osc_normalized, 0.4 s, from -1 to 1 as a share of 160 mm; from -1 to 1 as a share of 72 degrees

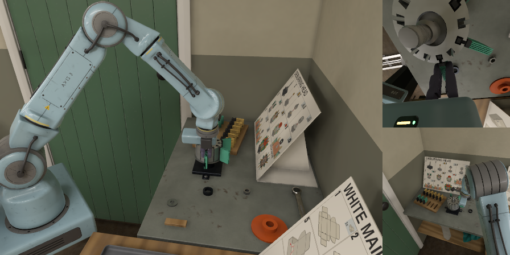R 552 -159 98, 13 12 -98, 70 -71 0, 8. Camera 63 -749 606, 52 71 -47, 81 -59 -1

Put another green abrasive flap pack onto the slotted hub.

[0.000, 0.002, 0.003, -0.003, -0.002, 0.000, 0.36]
